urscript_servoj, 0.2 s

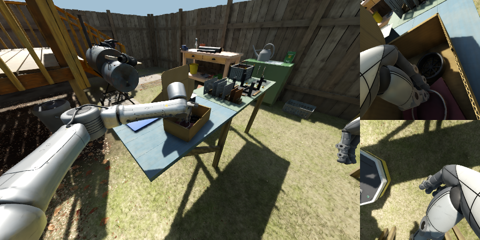R joints 58 113 -47 112 126 -104 27, 341 -521 185, -79 16 -59, 60 2 -80, 104, tips 9 -10 133, 25 112 135, 7 113 135, -11 113 131. L joints 79 32 -69 97 52 -73 63, 712 -42 49, 0 0 -100, -94 35 0, 0, tips 17 -42 134, 25 -55 136, 7 -57 135, -11 -51 132. Torso joints 544. Base. Head 0 36. Camera 143 -2 458, 81 0 -58, 0 -100 0
servoj([1.0067, 1.9658, -0.8254, 1.9577, 2.2015, -1.8233, 0.4775]) # right
rq_move(0) # right
set_thumb([0.009, -0.010, 0.133]) # right
set_index([0.025, 0.112, 0.135]) # right
set_middle([0.007, 0.113, 0.135]) # right
set_ring([-0.011, 0.113, 0.131]) # right
servoj([1.3846, 0.5609, -1.2102, 1.6848, 0.9118, -1.2760, 1.0981]) # left
rq_move(255) # left
set_thumb([0.017, -0.042, 0.134]) # left
set_index([0.025, -0.055, 0.136]) # left
set_middle([0.007, -0.057, 0.135]) # left
set_ring([-0.011, -0.051, 0.132]) # left
set_torso([0.544])
set_base([0.000, 0.000, 0.0000])
set_head([-0.0012, 0.6203])

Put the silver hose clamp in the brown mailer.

servoj([1.3746, 0.5570, -1.2149, 1.6838, 0.8998, -1.2704, 1.1019]) # left
set_ring([-0.011, -0.052, 0.132]) # left
set_base([0.000, 0.000, 0.0001])
set_head([-0.0024, 0.6206])
